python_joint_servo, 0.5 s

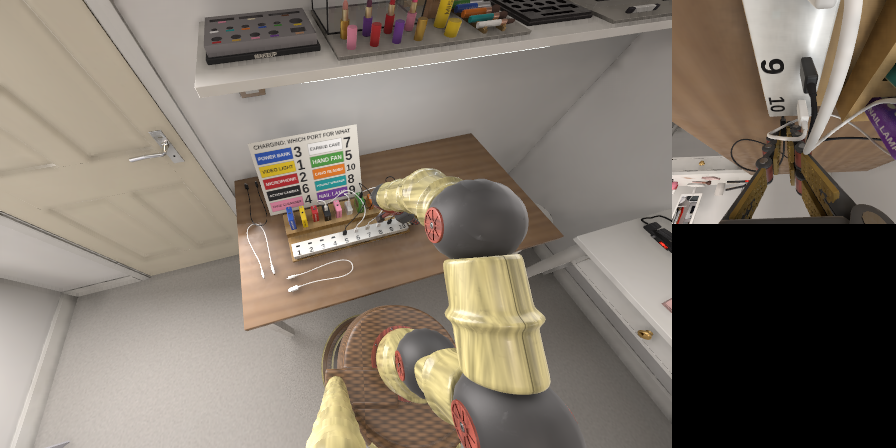R joints -6 -14 72 85 -60 47 126, 519 -127 53, 18 -62 -77, 96 28 0, 7. Torso joints 126. Base. Camera 43 192 821, 51 0 -86, 1 -100 0
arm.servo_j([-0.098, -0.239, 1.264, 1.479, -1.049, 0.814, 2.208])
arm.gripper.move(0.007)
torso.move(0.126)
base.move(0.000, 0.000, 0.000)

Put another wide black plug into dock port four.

arm.servo_j([-0.117, -0.244, 1.263, 1.487, -1.033, 0.818, 2.213])
arm.gripper.move(0.008)
